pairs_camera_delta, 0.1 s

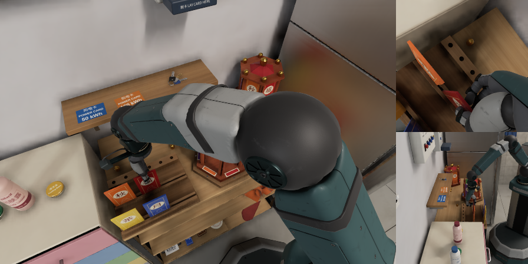R -142 148 656, 35 87 34, -44 -17 88, 0, tips 20 62 114, 23 72 97, 5 74 103. Base. Camera 730, -1 -60 -80

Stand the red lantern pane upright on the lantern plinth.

position x=+0 y=-3 z=-4 rotation rx=+0.1 ry=+0.0 rz=+0.0 thumb thumb_x=+2 thumb_y=+9 thumb_z=-7 index index_x=+0 index_y=-2 index_z=+0 middle middle_x=+0 middle_y=-1 middle_z=+0 | base forward=+0 left=+0 turn_left=+0.0
